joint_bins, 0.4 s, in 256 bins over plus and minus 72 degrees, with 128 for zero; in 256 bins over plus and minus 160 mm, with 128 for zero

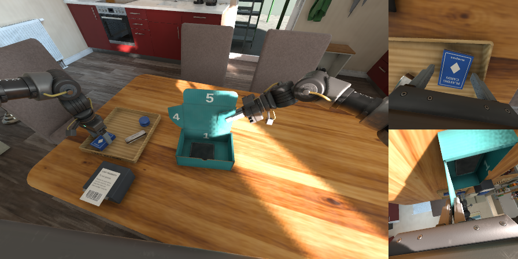R joints 84 37 -87 89 -44 30 61, 573 -82 923, -6 82 -57, -100 -6 3, 6. L joints 104 57 -125 90 -67 8 104, 501 494 797, -1 0 -100, 31 95 0, 87. Torso joints 649. Base. Camera 128 9 1342, 66 8 -75, 11 -99 0

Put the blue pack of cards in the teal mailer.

128 128 128 128 128 128 128 0 125 128 128 127 130 127 128 201 128 128 128 128
